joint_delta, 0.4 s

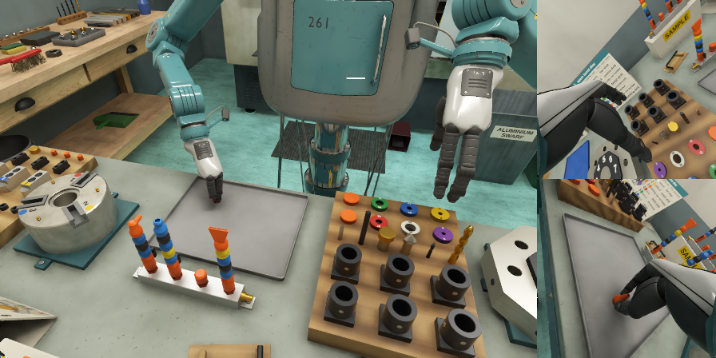R joints -2 51 -30 118 37 -46 4, 340 -228 27, 0 0 -100, 79 61 0, 4, tips 15 32 124, 16 59 125, 6 43 72. L joints 39 40 -37 134 31 -105 53, 417 193 248, 0 0 -100, -100 0 0, 96, tips 15 12 123, 21 -106 124, 4 -106 125. Torso joints 431. Base. Camera 844 64 533, -74 -23 -63, -28 96 -2

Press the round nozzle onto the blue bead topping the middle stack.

R517521516545521457521496t501514495i502488495m500500496
